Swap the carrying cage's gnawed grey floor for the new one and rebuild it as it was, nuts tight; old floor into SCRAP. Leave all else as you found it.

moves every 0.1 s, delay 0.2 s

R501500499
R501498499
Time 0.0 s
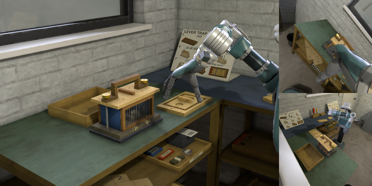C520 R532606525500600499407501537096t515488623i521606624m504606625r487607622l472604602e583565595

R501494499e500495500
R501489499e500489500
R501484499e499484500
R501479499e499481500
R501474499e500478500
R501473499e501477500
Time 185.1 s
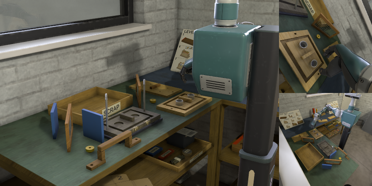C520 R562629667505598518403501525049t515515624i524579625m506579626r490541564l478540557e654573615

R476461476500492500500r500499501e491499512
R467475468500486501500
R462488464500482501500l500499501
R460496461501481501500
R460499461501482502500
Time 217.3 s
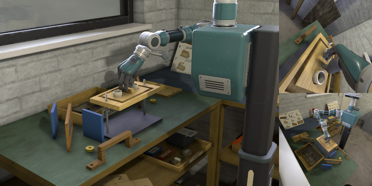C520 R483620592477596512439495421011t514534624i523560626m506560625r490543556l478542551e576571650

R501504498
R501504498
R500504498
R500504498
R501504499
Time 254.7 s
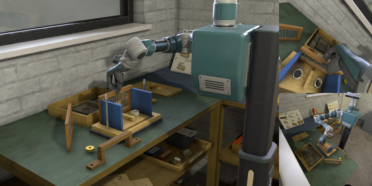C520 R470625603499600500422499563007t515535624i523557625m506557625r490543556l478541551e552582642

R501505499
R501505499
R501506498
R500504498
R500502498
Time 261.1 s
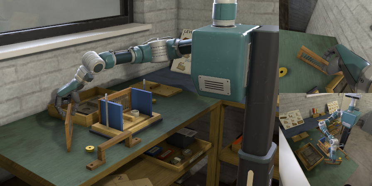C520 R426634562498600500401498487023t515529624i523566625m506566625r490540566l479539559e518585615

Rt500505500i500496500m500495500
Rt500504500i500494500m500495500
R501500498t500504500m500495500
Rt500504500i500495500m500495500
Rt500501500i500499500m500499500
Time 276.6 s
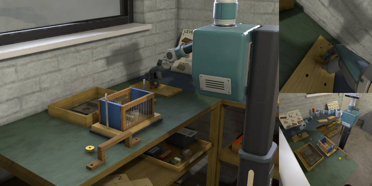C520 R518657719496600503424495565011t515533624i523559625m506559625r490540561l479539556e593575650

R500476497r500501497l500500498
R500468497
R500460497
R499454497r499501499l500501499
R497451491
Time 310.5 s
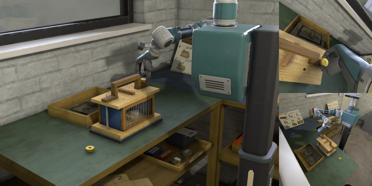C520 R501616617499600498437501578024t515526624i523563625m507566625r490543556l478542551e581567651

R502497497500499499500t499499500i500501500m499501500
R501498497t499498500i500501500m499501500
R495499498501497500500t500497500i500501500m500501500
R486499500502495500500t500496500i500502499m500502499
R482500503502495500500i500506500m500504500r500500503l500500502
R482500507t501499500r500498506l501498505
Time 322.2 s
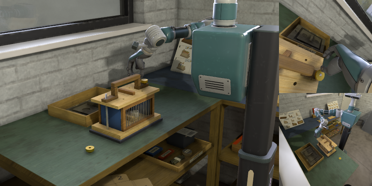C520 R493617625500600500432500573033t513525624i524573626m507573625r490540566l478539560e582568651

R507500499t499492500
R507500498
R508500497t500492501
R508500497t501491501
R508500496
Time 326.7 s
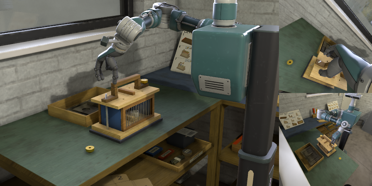C520 R462600559500600500425500566058t515510624i524583626m507584625r490540566l478539560e518549616

R472516456500496501500e476513461
R478530464e480525467
R485544476e486531477
R492554488e492542488
R498557496e499556498
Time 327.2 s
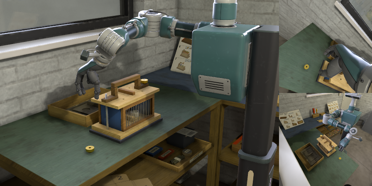C520 R449612539501600501423500563058t515510624i524584626m507584625r490540566l478539560e506557597

R502558500e504567499
R502557500e509565498
R502553500e512558496
R501546499e514552494
R501536500e512540494
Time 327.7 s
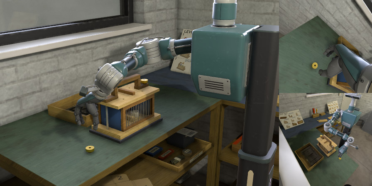C520 R448641538500600500423500563058t515510624i524584626m507584625r490540566l478539560e508587595

R501526500e508524496
R501513500
R501504499
hold
hold
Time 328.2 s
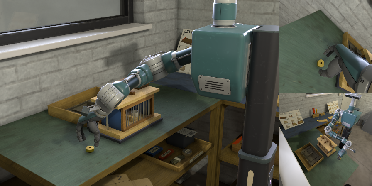C520 R448652538500600500423500563058t515510624i524584626m507584625r490540566l478539560e512598593

hold
hold
R501499500
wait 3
R501507500t500505500i500496500m500496500e504510498
R501514500t500506500i500495500m500495500e508518497
R502518500t500506500m500495500e508517497
R501515500t500504500i500495500m500495500e505510498
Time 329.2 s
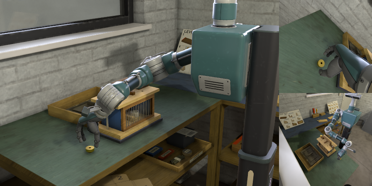C520 R448655538500600500423500563052t515514624i524580626m507580625r490540566l478539560e513602593

R501509500i499498500m500499500r500500499
Rt500508499i499495499m500496499r500500498l501500498
R501500499500499500500t500499500i500499500m500499500r501500500l501500500
Rt500506499i500495499m500496499r500500499l500500499
Rt500498501i500500501m500500501r500500501l500500501
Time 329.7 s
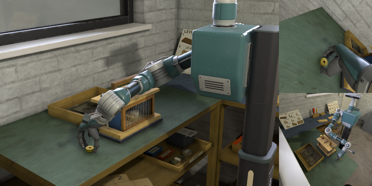C520 R449659538500600500422500563039t515521624i523575625m507575625r490540565l479539559e514604592

Rt500501500i500498500m500498500
Rt500505501i500494501m500494501
R501500500t500510500i500494500m500489500
R501501500t500504500i500494500m500495500
Rt500501500i500495500m500498500
R501501499t500506499i500495499m500497499r500500499
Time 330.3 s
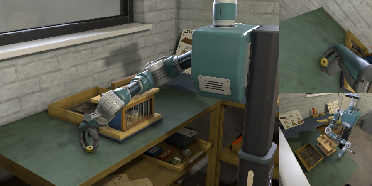C520 R449659538500600500422500563027t515526625i524569626m507567626r490540566l479539559e514604592

Rt501515496i499494498m499494498r500500497l500500497
Rl501500497
Rt502515496i499493498m500494498r500500497
Rt502513497i499492498r500500497l501501498
Ri499491498l500500498
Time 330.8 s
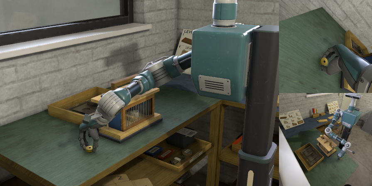C520 R449659538500600500422500563025t515527624i524567626m506566625r490540563l479539557e514605592

R500498500t501513497r500500497l500500498
R500491500i499492498l500500498
R501480499r500501497l500501498
R501468499
R501459499500501500500t501515496m499494498r500501498l500501498
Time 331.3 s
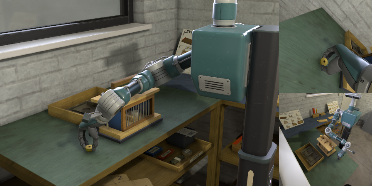C520 R449656538500600500422500563025t515527624i524567626m507566625r490540559l479540553e514603593

R500451500t502516496i498491498m499493498e490475505
R501447500t502518495i498490497m500492497r500501498e486460508
R502446505t502519494i498489497l500501499e486446514
R505449510500499500500m500492497r499501499e492443520
R508458516500493500500r499501499e502456527
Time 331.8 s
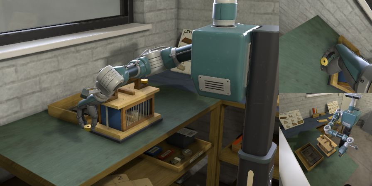C520 R449632539500600500422500563024t515527624i524567626m506566625r490542556l478541551e509587596

R510467519500485499500e511472533
R513474525500478499500
R515476530500474500500
R517480535500472500500e536496550
R518482537500473500500e541499548
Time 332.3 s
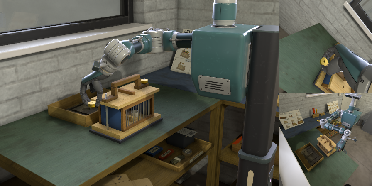C520 R454615550500600500408500539024t515527624i524567626m506566625r490543556l478542551e515572615

R518485535500475499500
R516486530500477500500
R512489523500481500500
R508492517500486500500
R504495509
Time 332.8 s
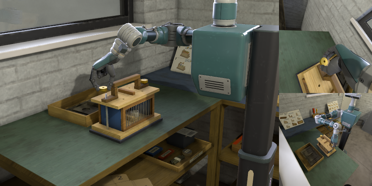C520 R462608567500600500400500498024t515527624i524567626m506566625r490543556l478542551e535571635

hold
hold
hold
R501500499500500500500
hold
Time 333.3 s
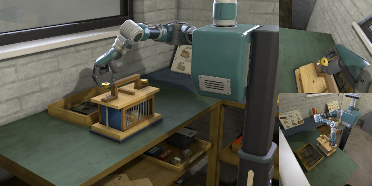C520 R463606570500600500400500491024t515527624i524567626m506566625r490543556l478542551e538571637

R501501498
R500503498499500499500
R501505498
R501505498498500499500
R501505498
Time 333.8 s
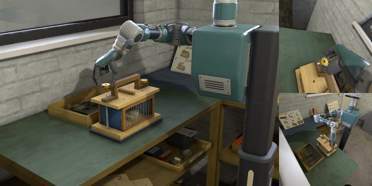C520 R463608570501600499400501491024t515527624i524567626m506566625r490543556l478542551e539572637

R500506499
R500506499
R501506498
R501505498
R501505498
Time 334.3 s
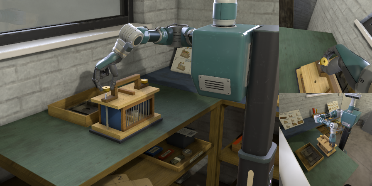C520 R464611570501600497400501491024t515527624i524567626m506566625r490543556l478542551e539574637

R500505499
R500506499
R500506499
R500499498
hold
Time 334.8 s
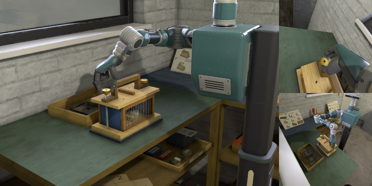C520 R464613569501600497400500491024t515527624i524566626m506565625r490543556l478542551e540575637

hold
R501500499
hold
hold
hold
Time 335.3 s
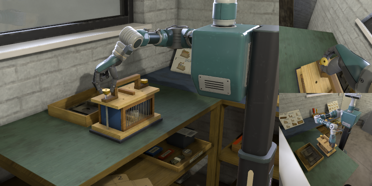C520 R463613570501600497400501491024t515527624i524567626m506566625r490543556l478542551e540575637

hold
R499500498
hold
R500501497
R502500497
R503500497
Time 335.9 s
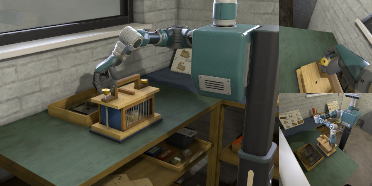C520 R463613569501600497400501491024t515527624i524567626m506566625r490543556l478542551e539575637

R503500499
R503501500
R501501501
R499501501
R497501500
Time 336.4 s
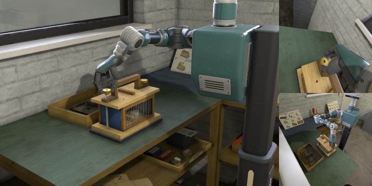C520 R464613569501600497400501491024t515527624i524567626m506566625r490543556l478542551e540575637

R497502499
R499502497
R501502497
R502501497
R502503498
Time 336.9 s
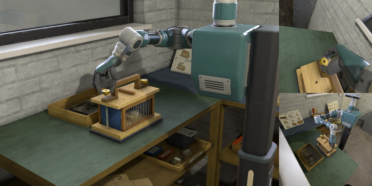C520 R463614570501600497400501491024t515527624i524567626m506566625r490543556l478542551e540576637

hold
hold
hold
R501500498
R501503499
R501505499
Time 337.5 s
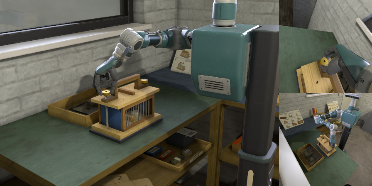C520 R463615570501600497400501491024t515528624i524567626m506566625r490543556l478542551e540576637

R501506499
R501505499
hold
R501499499
Rt503517495i498488496
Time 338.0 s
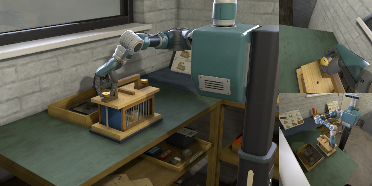C520 R463616570501600497400500491024t515528624i524567626m506566625r490543556l478542551e540578637

hold
hold
hold
hold
R502500498500508500500
R502500498500517500500
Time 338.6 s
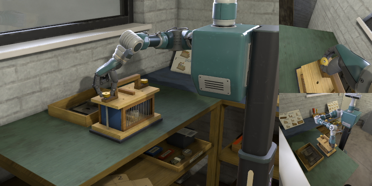C520 R463616570501600497400501491024t515528624i523567625m506566625r490543556l478542551e540578637

R502500498501527500500
R502500498501535500500
R502500498500539500500
R502500498500537500500e475501479
R502500498501525500500
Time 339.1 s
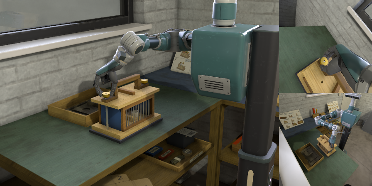C520 R463616570499600497405500532024t516528624i523567625m506566625r490543556l478542551e532579631

hold
hold
hold
R501499498t500509498i499494499m500496499
R500499497t499500500i500499500m500499500
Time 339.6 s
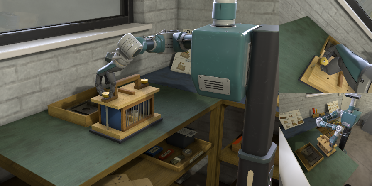C520 R463616570499600498418500557024t516528624i523567625m506566625r490543556l478542551e528579627

R499499496501500499500t500499500i500501500m500501500
R497499496504500497500t500499500i500501500m500501500
R489500494512500492500t500498500i500502500m500502500e477484479
R481500492518500488500t500498500i500503500m500503500e466468467
R477500497514500491500t501497500i500503500m500505500r500500503l500499503e475464475
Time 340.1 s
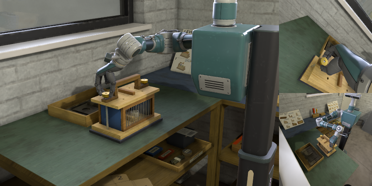C520 R463616569502600502418500557029t515525624i523569626m506568626r490543556l478542551e523576623

R480499504t502499500r500499503e489473488
R486499512502501500500i500501500r500498507l501498506e500485501
R491500515t499503499r500499504l500499503e502494503
R497500517t497505499l500500503
R502500517t493506499r500500502l500500502
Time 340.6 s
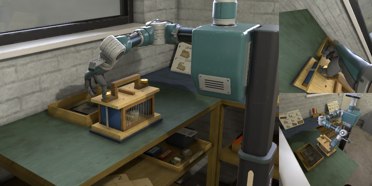C520 R454616570512598517418500557042t520516625i523572626m506573626r490541561l478540556e516565616

R509500516t489505500
R515500513500499500500t487501500r500500502
R519501506t488496500r500500502l501500501
R519501499t492492501
R515501491t496491501
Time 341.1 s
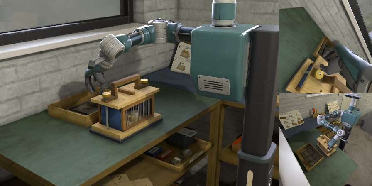C520 R456616577512598517418500558029t514529623i523573626m506573626r490541564l478540558e521565622

R509500486t500493501r500499501l500499501
R503500484t505498501
R498500484t507500501
R493500487t507502500
R488500489t508504500l501500500
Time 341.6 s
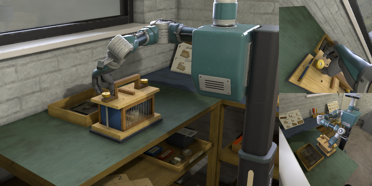C520 R461617573512598518418500557040t510518624i523573626m506573626r490540566l478539560e519566620

R485500494e493497491
R484500500t506509499
R486499508t503510499
R490499512t500510499
R495499510t497508499
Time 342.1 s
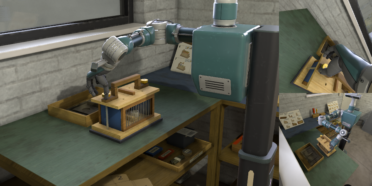C520 R455617569512598517418500557041t519517625i523573626m506573626r490540566l479539560e516565616

Rt495505499
Rt494502499
Rt493500500
Rt493498500
Rt493497500
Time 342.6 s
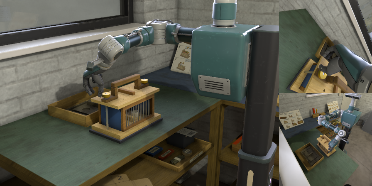C520 R453617572512598517418500557032t520526623i523573626m506573626r490540566l479539560e517565617

R503499506t493495500
R505499512t492494501
R509499514t492493501
R514500511t492491501
R517500505t494489501
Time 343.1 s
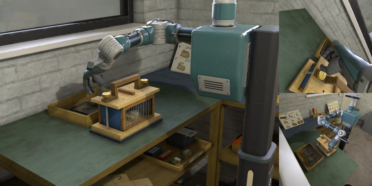C520 R453617575512598517418500558030t516528623i523573626m506573626r490540566l479539560e519565620

R518501499t497488501
R514501492t500489501
R510501487t502493501
R504500485t505502500e494499493
R499500484t505505500e492496491
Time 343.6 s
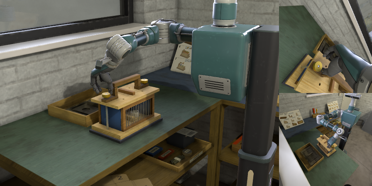C520 R461617576512598517418500557042t509516624i523573626m506573626r490540566l479539560e521566622

R494500486e491498489
R489500488t504505500
R485499494t505507500
R484499500
R486499507t503511499
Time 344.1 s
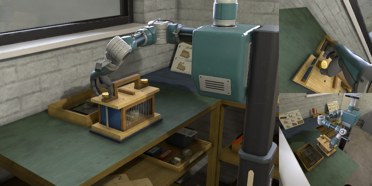C520 R459617569512598517418500557044t513514625i523573626m506573626r490540566l479539560e517565617

R489500513t501511499
R495500516t498510498
R502500517t495507499
R509499515t493503499
R513499511t493499500
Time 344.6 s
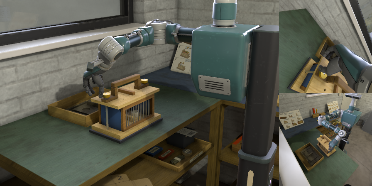C520 R453617573512598517418500557032t521526624i523573626m506573626r490540566l479539560e518566619

R516500505t493494501
R517500499t495491501
R515500492t497489502
R512501487t499488502e498498498
R509501480t502489502
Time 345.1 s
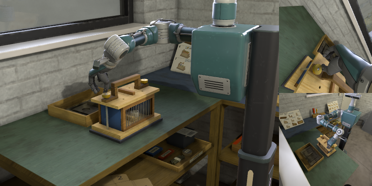C520 R459617577512598517418500558029t512529623i523573626m506573626r490540566l479539560e522566623

R508500477t504492501e491495490
R505499483t505497500e493495492
R503499493t503502500e498494497
Rt501504500e500499500
hold
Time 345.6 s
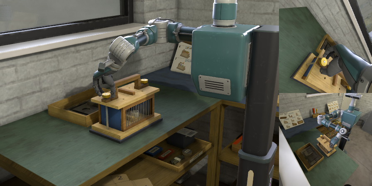C520 R463617569512598518418500557042t514516625i523573626m506573626r490540566l479539560e518564619

hold
R500500498
R499500497
hold
R498499497
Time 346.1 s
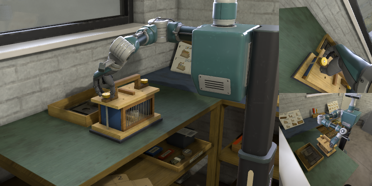C520 R463617569512598517418500557038t515520625i523573626m506573626r490540566l479539560e518564619

R492500497
R484500498
R481500501
R482500504
R486500509t501506499
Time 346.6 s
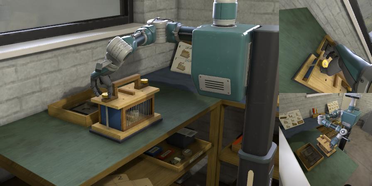C520 R459617569512598517418500557041t514517625i523573626m506573626r490540566l479539560e516564617

R489500513t499509499
R495500517t497510499
R502500518t494509499
R510500516t491506499
R515500511t492500499e510498513
